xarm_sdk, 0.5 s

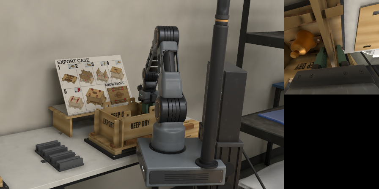R 87 -392 156, 1 1 -100, -86 -51 -1, 30. Base. Camera 405 1455 748, -15 -95 -26, -99 14 5
arm.set_servo_cartesian([86.9, -392.3, 156.2, -179.5, 0.2, -59.2])
arm.set_gripper_position(267)
base.move(0.0, 0.0, 0.0)

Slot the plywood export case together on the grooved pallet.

arm.set_servo_cartesian([80.8, -394.7, 204.9, -179.6, 0.1, -57.2])
base.move(0.3, 0.0, 0.0)
